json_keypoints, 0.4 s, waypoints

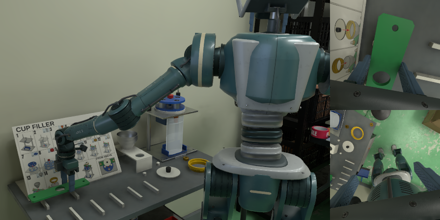R 288 -12 674, 0 0 -100, 0 -100 0, 110. L 8 713 55, 0 0 -100, -63 -78 0, 55. Base. Camera -1060 141 705, 95 17 -27, 18 -98 3
{"right": {"points": [287.6, -11.8, 793.8, 287.6, 53.2, 673.8, 287.6, -76.8, 673.8]}, "left": {"points": [8.4, 712.6, 175.3, -15.5, 683.3, 55.4, 31.7, 742.0, 55.3]}, "base": [0.0, 0.0, 0.000]}

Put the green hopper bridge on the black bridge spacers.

{"right": {"points": [287.9, -12.0, 793.7, 287.9, 53.1, 673.7, 287.9, -76.9, 673.7]}, "left": {"points": [75.4, 702.7, 273.3, 66.9, 671.3, 153.3, 84.9, 734.2, 153.3]}}
